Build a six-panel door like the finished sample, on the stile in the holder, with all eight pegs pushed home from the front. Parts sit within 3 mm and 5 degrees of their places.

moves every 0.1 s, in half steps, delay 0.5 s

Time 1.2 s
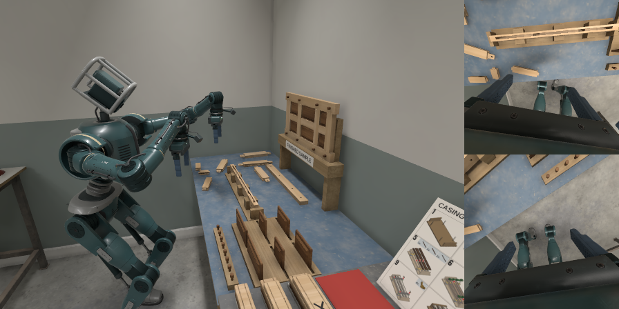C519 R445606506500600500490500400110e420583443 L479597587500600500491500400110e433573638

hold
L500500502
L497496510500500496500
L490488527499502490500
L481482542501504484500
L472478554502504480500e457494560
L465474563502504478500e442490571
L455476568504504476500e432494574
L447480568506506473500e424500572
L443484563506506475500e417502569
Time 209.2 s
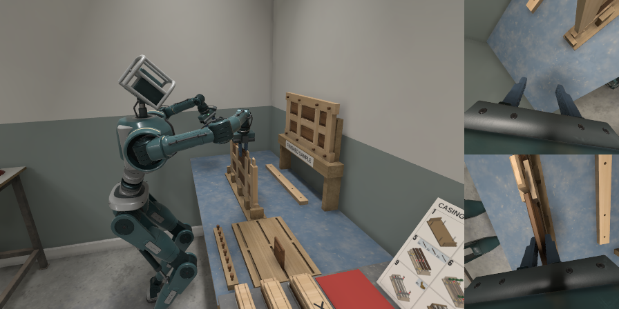C519 R510616573498600509598500521015e488562497 L467603674537591520440539431059e381578689

hold
R500504500498500500514
R500500500500500500500
hold
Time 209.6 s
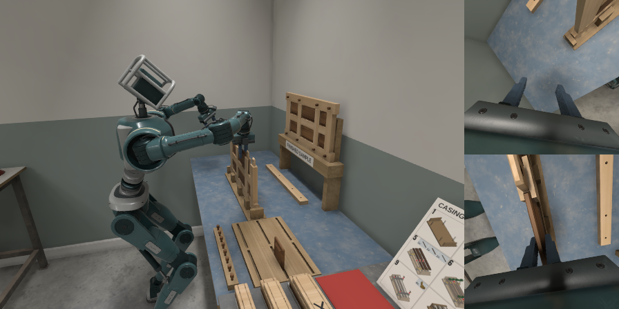C519 R510618573498599510598500521016e488563496 L467603673537591520440539431059e381578689

hold
hold
hold
hold
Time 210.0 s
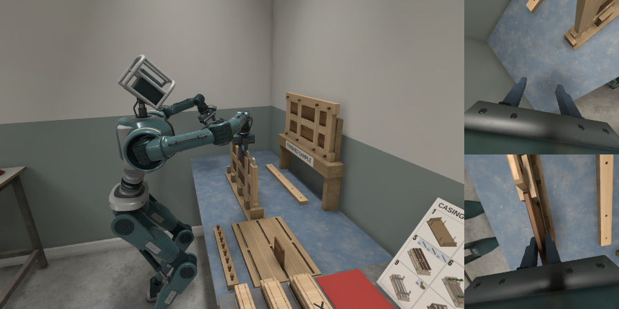C519 R510618573498599510598500521024e488564496 L467603674537591520440539431059e381578689

R500472500
R498442498
R491418491e487456493
R482416477500500500508
R462444451498500500500
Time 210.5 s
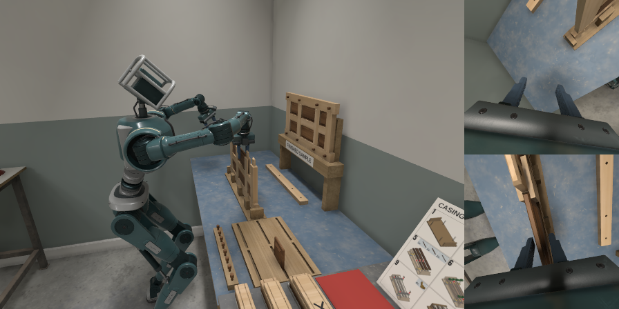C519 R510618573498599510598500521029e488563496 L467603674537591520440539431059e381578689

R442480426
R435506411498500500500
R436516409498500500500e474504402
R446524404
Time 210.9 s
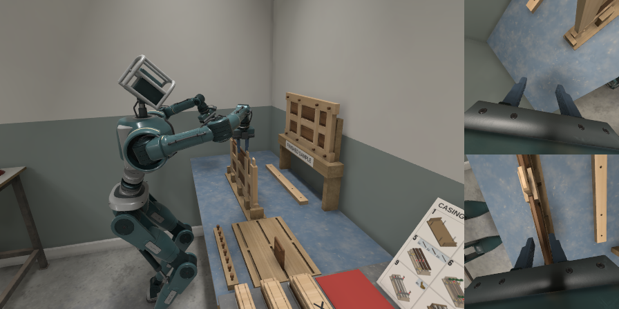C519 R509605572498599510598500521030e486556494 L467603674537591520440539431059e381577689

R458526399496500500500
R471528394
R483530391
R493532390e441532411
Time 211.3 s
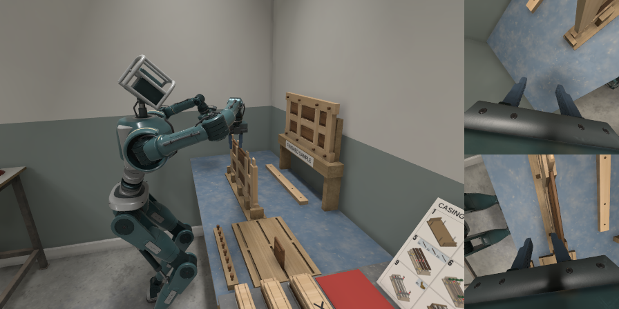C519 R498601557499600509598499521037e482555476 L467603674537591520440539431059e381577689

R501532390496500502500
R507530391496500500500
R513530393496498500500
R517530392496500500500
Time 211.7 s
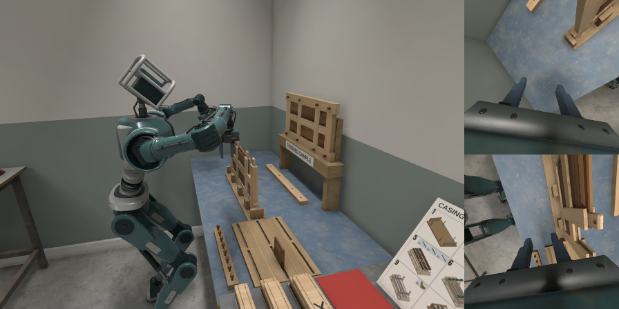C519 R490606535499600508598499521037e473561455 L467603674537591520440539431059e381577689

R522530394
R523530394496500498500
R528530395
R532530397
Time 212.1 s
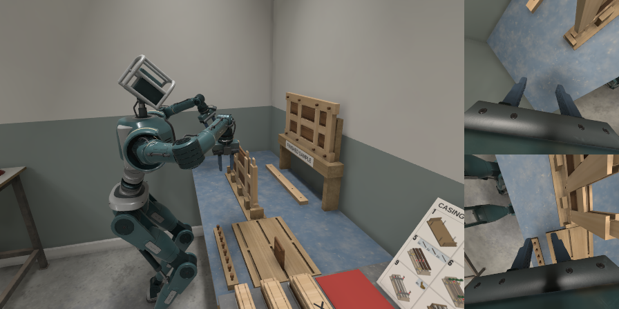C519 R491613512499600507598500521037e459569439 L467603674537591520440539431059e381577689

R536528397496500500500
R540528398
R544528402
R553528405498500498500
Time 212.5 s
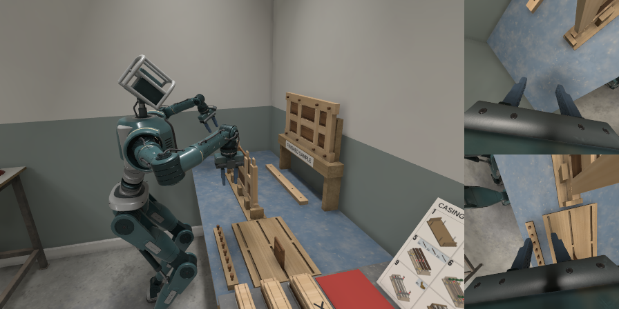C519 R495619490499600505598500522037e446576430 L467603674537591520440539431059e381577689

R561528411496500498500
R574526420e535490515 Le500502500
R585524431
R593522436498500496500
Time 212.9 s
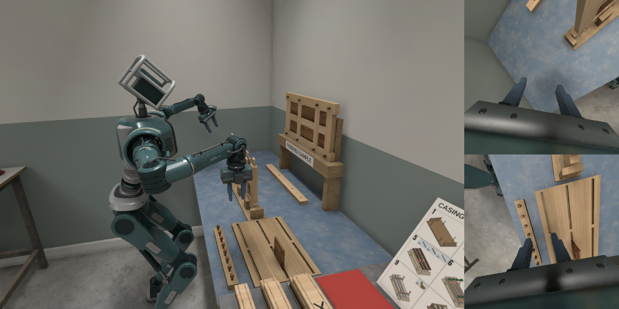C519 R503625468498600503598501522037e440579427 L467603674537591520440539431059e381577689

R588530445496500498500
R563536461
R537540481
R518534495
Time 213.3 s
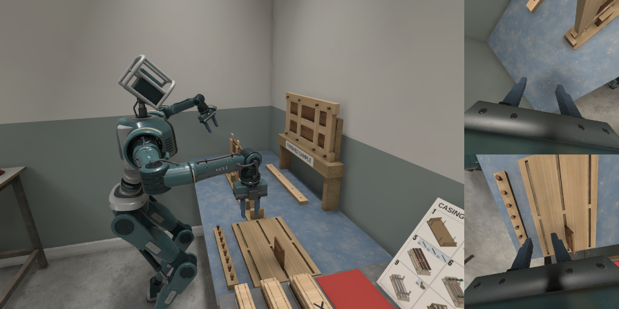C519 R519632448499600502598501522037e446577430 L467603674537591520440539431059e381578689

R508522499
hold
R500504502
hold
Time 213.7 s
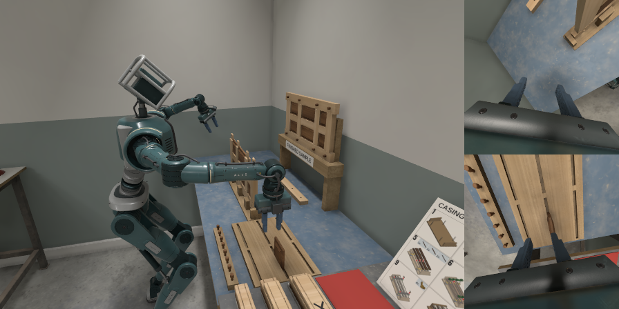C519 R531638440498600501598502522037e457578437 L467603674537591520440539431059e381578689

R500500500
hold
hold
hold
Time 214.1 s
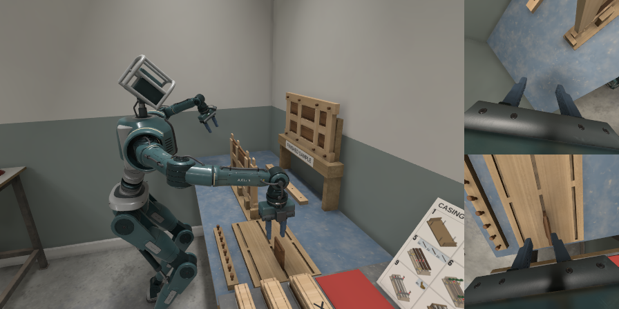C519 R533642439499600500598501522037e458579437 L467603674537591520440539431059e381578689

R514506505
R525516506498500498500
R521536506
R508554501
R502562500e509514507
R500560500500500500489e513512509
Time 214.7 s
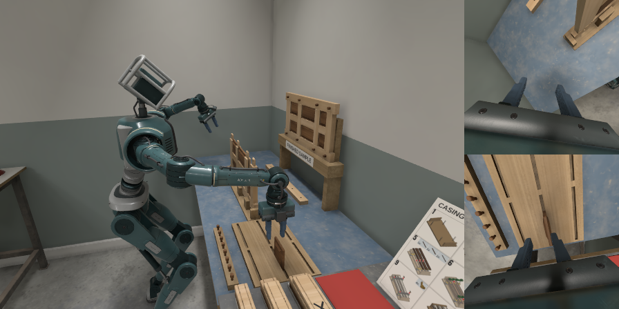C519 R533642439499600500598501522037e459579438 L467603674537591520440539431059e381578689

R500542500
R500524500
R500510500
hold
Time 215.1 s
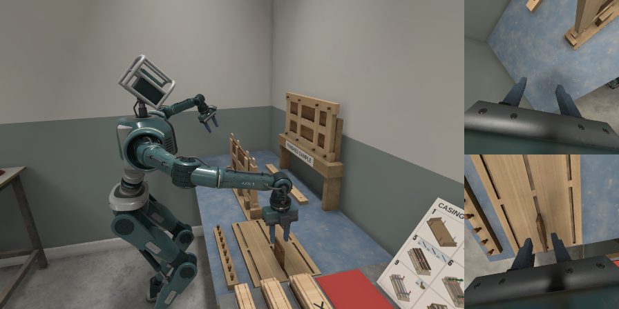C519 R536651440500600499598500522037e462582441 L467603674537591520440539431059e381578689

hold
R500500500500500500474
hold
hold
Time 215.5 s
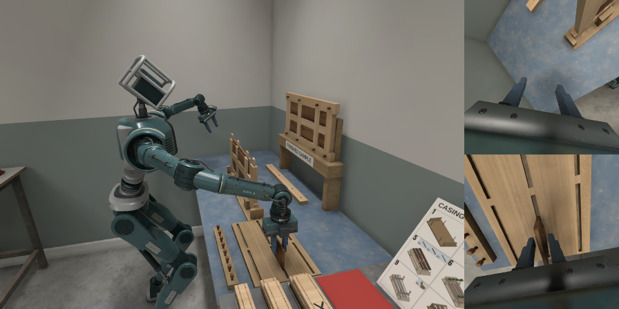C519 R536658440500600499598500522026e464583442 L467603674537591520440539431059e381578689

hold
R500496500
R500484500
R500468500
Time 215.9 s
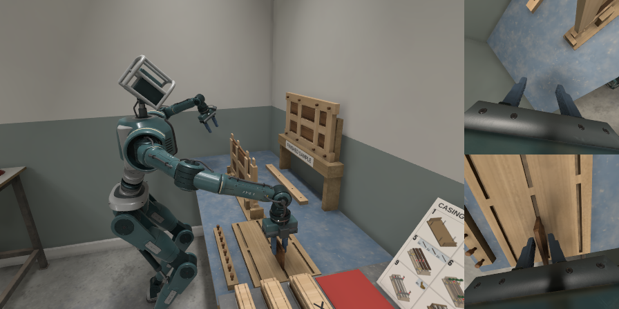C519 R536659440500600499598500522019e464583442 L467603674537591520440539431059e381578689

R500450500
R500440500
R498452500
R498470500
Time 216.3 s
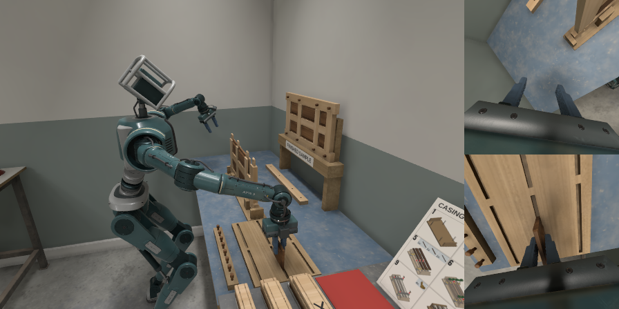C519 R536658440500600499598500522015e463583442 L467603674537591520440539431059e381578689

R500488500
hold
hold
hold
